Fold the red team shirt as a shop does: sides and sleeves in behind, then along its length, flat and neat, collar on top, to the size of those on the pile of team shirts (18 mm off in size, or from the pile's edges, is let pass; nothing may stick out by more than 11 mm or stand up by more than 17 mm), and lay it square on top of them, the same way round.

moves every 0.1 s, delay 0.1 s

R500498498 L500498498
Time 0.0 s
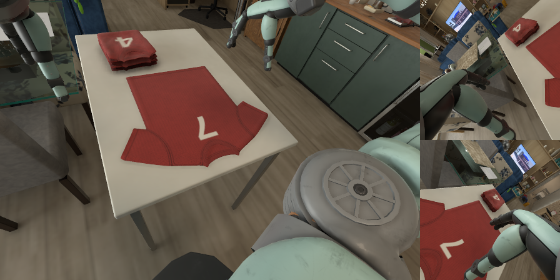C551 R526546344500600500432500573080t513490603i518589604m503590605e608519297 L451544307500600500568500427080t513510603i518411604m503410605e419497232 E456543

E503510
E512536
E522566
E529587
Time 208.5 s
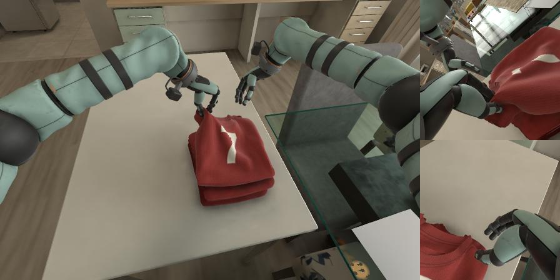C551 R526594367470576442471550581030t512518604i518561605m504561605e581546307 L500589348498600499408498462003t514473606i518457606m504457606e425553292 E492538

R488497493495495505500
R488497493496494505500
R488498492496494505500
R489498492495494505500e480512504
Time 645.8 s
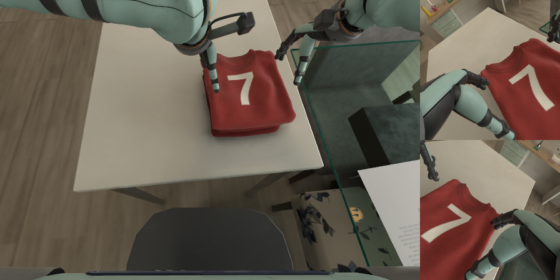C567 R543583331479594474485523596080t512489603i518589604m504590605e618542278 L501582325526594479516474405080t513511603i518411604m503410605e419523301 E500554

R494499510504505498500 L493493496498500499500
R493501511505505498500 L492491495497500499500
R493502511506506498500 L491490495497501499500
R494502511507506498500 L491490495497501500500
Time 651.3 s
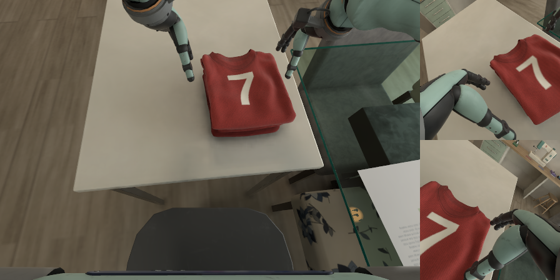C567 R544583335480596482501518598080t513490603i518589604m503589605e616542281 L490570319530589464513459410080t513511603i518411604m503410605e407518294 E500554

R510485487491496502500
R510485487491496502500
R509486487492495502500
R508487488492496502500
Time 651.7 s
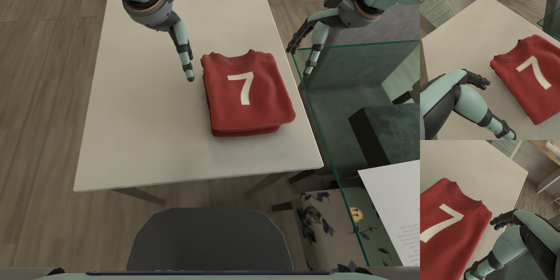C567 R549576329479592467492532594080t513490603i518589604m503589605e619536276 L490570319530589464513459410080t513511603i518411604m503410605e407518294 E500554

R507489490493497502500
R505491491495497501500
R504493493496498501500
R503495496
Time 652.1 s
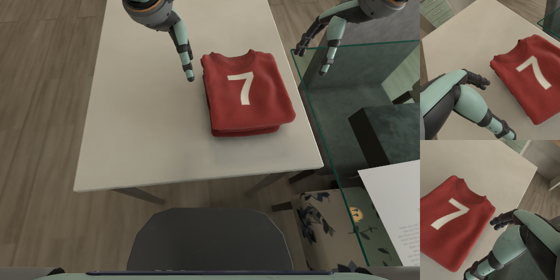C567 R551573325478589459488539591080t513490603i518589604m503589605e620534274 L490570319530589464513459410080t513511603i518411604m503410605e407518294 E500554

R501497498499499500500
hold
hold
hold
hold
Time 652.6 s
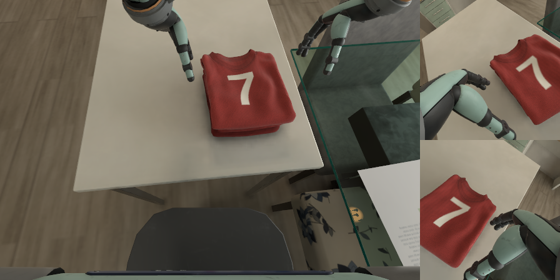C567 R552572325478588458487540591080t513490603i518589604m503589605e621534274 L490570319529589464513459410080t513511603i518411604m503410605e407518294 E500554

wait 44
R500497498 L498498498
R501495497 L496496496
R503493495 L493494494
R505491494 L491492492501500500500
R506489492501501500500 L489490490
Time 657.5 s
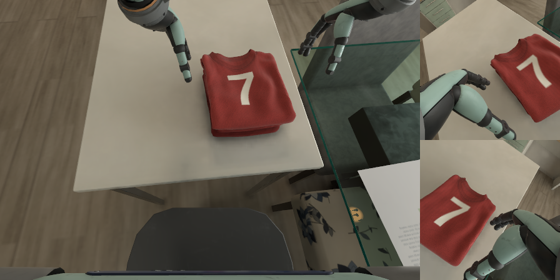C567 R552571324478588458487540591080t513490603i518589604m503589605e621533272 L488569318530589464513459410080t513511603i518411604m503410605e406517292 E500554

R507487491 L487488488501500500500
R508487491 L487488487
R508487491 L487488488501501500500
R508486491501500500500 L486488488
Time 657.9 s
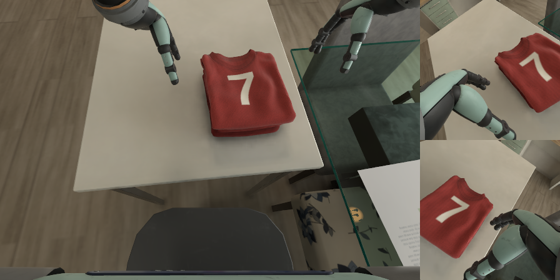C567 R556566320478588459488539591080t513490603i518589604m503589605e624529267 L482565313530589466513461409080t513511603i518411604m503410605e399514287 E500554

R508486491 L486488488
R508487491 L486488488
R508487491 L487488488501500501500
R507488492501500500500 L489490489
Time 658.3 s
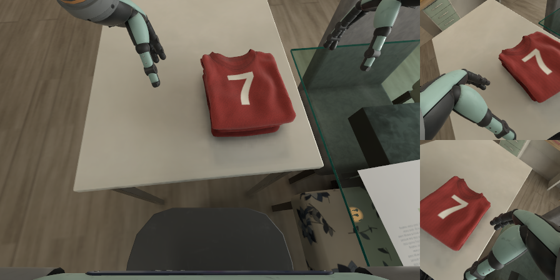C567 R560561317478589460488538592080t513490603i518589604m503589605e626527263 L477561309530589466513461409080t513511603i518411604m503410605e394512282 E500554

R505491494 L491492491
R503493495 L493493494
R502495497 L495495496500500500500
R501497498
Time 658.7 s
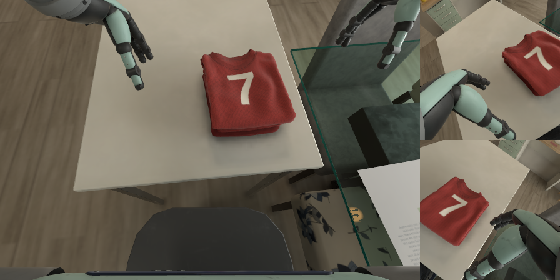C567 R562557315478589461488537592080t513490603i518589604m503589605e627525259 L473557306529590467513463408080t513511603i518411604m503410605e391510278 E500554

hold
hold
hold
hold
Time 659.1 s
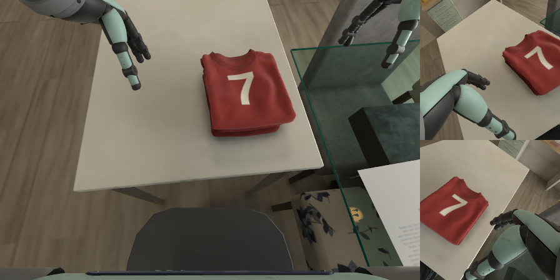C567 R563557315478589460488538592080t513490603i518589604m503589605e627524259 L473557305529590467513463408080t513511603i518411604m503410605e391510277 E500554

hold
hold
hold
hold
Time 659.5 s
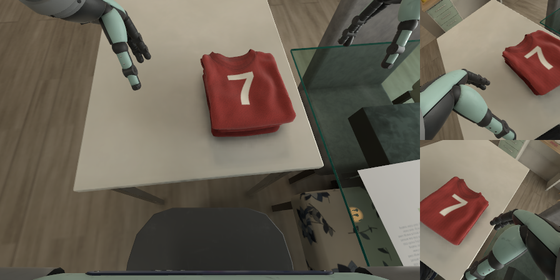C567 R563557315478589460488538592080t513490603i518589604m503589605e627524259 L473557305529590467513463408080t513511603i518411604m503410605e391510277 E500554

hold
hold
hold
hold
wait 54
done
